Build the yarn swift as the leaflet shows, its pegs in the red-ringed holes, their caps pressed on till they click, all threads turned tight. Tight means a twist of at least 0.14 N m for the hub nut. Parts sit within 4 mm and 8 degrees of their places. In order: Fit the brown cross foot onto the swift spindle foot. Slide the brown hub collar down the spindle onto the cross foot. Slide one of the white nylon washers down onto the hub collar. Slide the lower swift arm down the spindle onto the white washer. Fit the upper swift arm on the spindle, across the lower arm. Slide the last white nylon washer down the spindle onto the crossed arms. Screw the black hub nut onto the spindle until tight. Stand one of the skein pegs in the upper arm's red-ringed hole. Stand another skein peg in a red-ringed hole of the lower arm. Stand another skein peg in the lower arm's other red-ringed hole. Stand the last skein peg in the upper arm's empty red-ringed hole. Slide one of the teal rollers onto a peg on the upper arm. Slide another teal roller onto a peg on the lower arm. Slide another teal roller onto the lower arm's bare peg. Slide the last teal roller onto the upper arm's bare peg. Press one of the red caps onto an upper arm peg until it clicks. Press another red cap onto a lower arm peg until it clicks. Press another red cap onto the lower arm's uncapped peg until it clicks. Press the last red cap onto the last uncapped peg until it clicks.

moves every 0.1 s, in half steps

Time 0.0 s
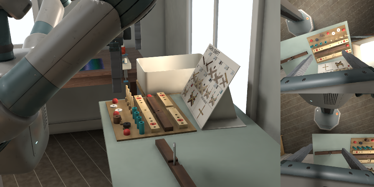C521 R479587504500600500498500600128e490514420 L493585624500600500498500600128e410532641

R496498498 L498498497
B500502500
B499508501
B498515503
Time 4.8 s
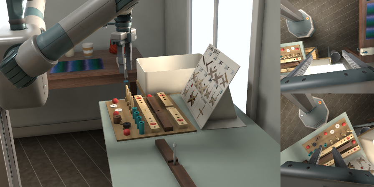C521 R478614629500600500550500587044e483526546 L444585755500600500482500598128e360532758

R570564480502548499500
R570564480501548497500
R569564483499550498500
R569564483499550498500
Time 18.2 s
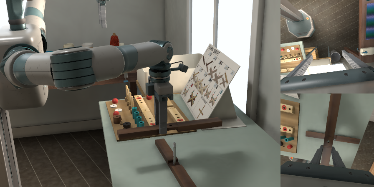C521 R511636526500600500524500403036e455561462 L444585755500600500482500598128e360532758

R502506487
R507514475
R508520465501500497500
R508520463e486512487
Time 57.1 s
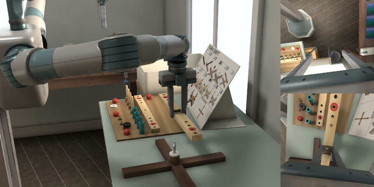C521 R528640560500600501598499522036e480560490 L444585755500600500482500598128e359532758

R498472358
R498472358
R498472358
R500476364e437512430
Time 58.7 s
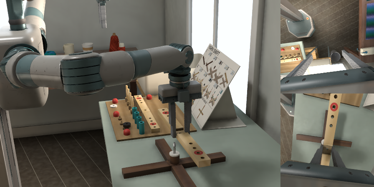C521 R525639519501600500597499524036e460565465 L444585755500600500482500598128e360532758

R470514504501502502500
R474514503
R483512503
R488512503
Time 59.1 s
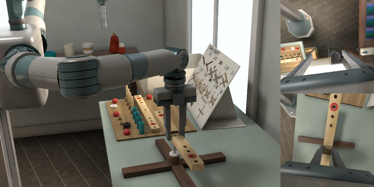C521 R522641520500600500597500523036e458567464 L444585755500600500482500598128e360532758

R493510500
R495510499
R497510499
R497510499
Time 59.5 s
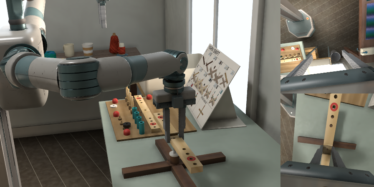C521 R521643520500600500597500523036e458568463 L444585755500600500482500598128e360532758

R497510499
R497510499
R497510499
R498510501
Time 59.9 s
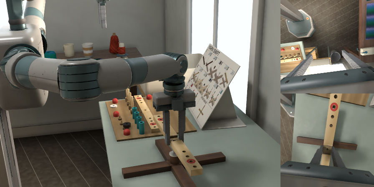C521 R521645520500600500597500523036e458569463 L444585755500600500482500598128e360532758

R498512501
R498512501
R499514498
R499512498
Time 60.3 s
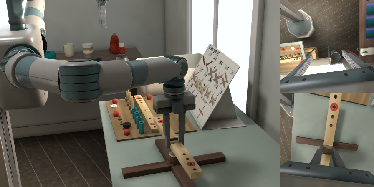C521 R521648520500600500597500523036e458569463 L444585755500600500482500598128e360532758

R499508498
hold
R497500499
hold
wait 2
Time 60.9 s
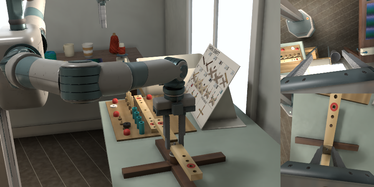C521 R521649520500600500597500523036e458570463 L444585755500600500482500598128e360532758

R498504501
R498512501
R498520501
R499524498
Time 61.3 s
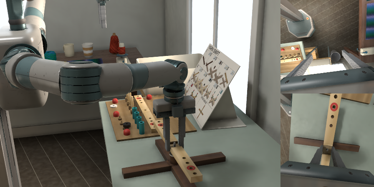C521 R521651520500600500597500523036e459571463 L444585755500600500482500598128e360532758

R499522498
R497518499e504502502
R497510499e505498504
hold
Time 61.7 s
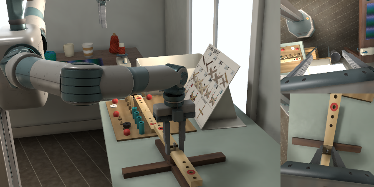C521 R521655520500600500597500523036e459572464 L444585755500600500482500598128e360532758

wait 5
R498500501
hold
hold
R498500501500500500513
hold
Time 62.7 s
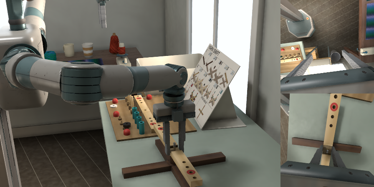C521 R521655520500600500597500523049e459571464 L444585755500600500482500598128e360532758

R497500499
hold
R497486499
R498466504
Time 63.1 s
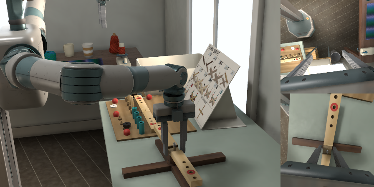C521 R521654520500600500597500523049e459571464 L444585755500600500482500598128e360532758

R495446524
R486440556
R479450591e539468540
R474472619e555470556
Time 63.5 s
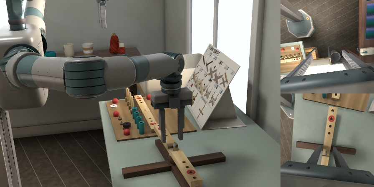C521 R520646527500600500597500523049e461568466 L444585755500600500482500598128e360532758

R472490634500502500500e565470569
R469502643
R468508644500502500495
R468508644
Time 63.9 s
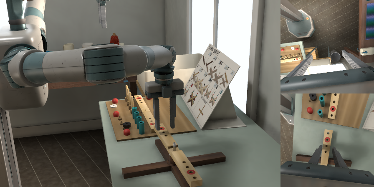C521 R515646552500600499598500522044e472563478 L444585755500600500482500598128e360532758

R468508644e572484600
R468508644503502501500e569484608
R469508645e566486614
R468508644e562490619
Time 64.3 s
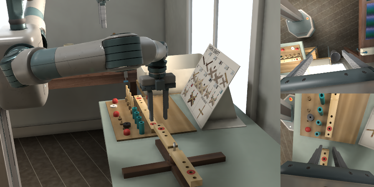C521 R510647576500600499598500521044e483561495 L444585755500600500482500598128e360532758

R468508644502502499500e557494622
R468508644e552496629
R468508644502502499500e546500631
R468508644e540502636
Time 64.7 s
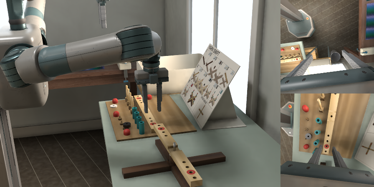C521 R505649599500600499598500520044e492559516 L444585755500600500482500598128e359532758

R467510639e533506636
R471512633502502499500e525508631
R475520609e518516610
R483532575e513524578
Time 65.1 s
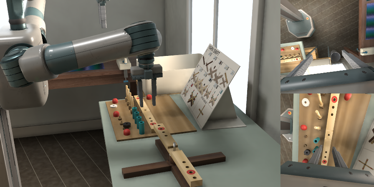C521 R501652620501600499598500519044e497560537 L444586755500600500482500598128e359532758

R489534541e508524546
R495524515
hold
hold
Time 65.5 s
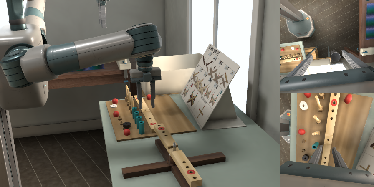C521 R500656624501600500598499519044e498563542 L444585755500600500482500598128e359532758

hold
hold
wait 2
R500498496
hold
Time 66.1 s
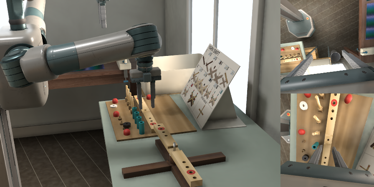C521 R500656624501600500598499519044e498563542 L444585755500600500482500598128e359532758

hold
R499498498
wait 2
R499512498
R499524498
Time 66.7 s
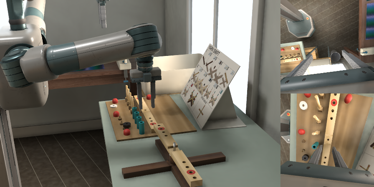C521 R500656623501600500598499519044e498563542 L444585755500600500482500598128e359532758

R499536498
R499540498
R498538497
R498534497
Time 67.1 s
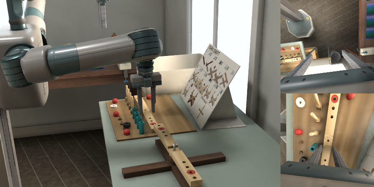C521 R500662623501600500598499519044e498567543 L444585755500600500482500598128e359532758

R496524498
R497516499
R499506498500500500500
R499502498
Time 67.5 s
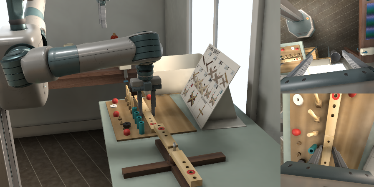C521 R500666623501600500598499519044e499569543 L444585755500600500482500598128e359532758

hold
R499498498500500500480
hold
hold
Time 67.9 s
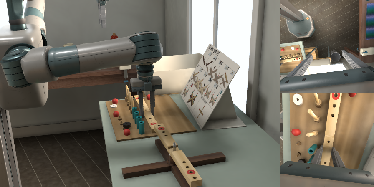C521 R500666623500600500598500519035e499570543 L444585755500600500482500598128e359532758

hold
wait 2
R499476498
R498450497
R499416494
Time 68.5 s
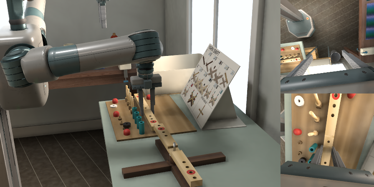C521 R500662623501600499598500519036e499568543 L444586755500600500482500598128e359532758

R500394484501502502500e487438478
R501394462501512502500
R504408440501524502500
R506436415500536500500
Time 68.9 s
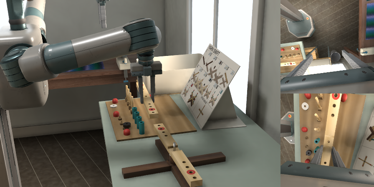C521 R501646617500600500599500512036e496558537 L444585755500600500482500598128e359532758

R509458400500544500500
R510474393500548500500
R510480390500550500500e471484401
R509482391500550500500e467486403
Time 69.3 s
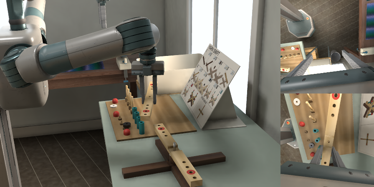C521 R502642603500600500599500488036e492554520 L444585755500600500482500598128e359532758

R510482390500550500500e464488405
R509482391500548500500e461494405
R510484390500548500500e459500406
R510484390500550500500e456500408
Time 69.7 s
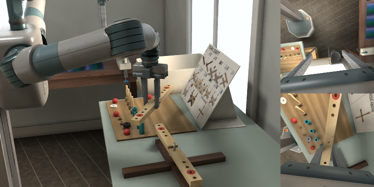C521 R505639583500600500591500458036e486553504 L444585755500600500482500598128e359532758

R510484390500550500500e451502408
R510482390500550500500e448500414
R509482391500550500500
R510482390498550501500
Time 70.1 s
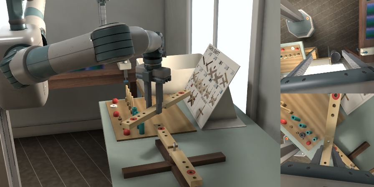C521 R506637568500600500578500437036e477553489 L444585755500600500482500598128e359532758

R510484390498550501500
R510484390500550500500
R510484390500550500500
R510484390499550498500e440512433
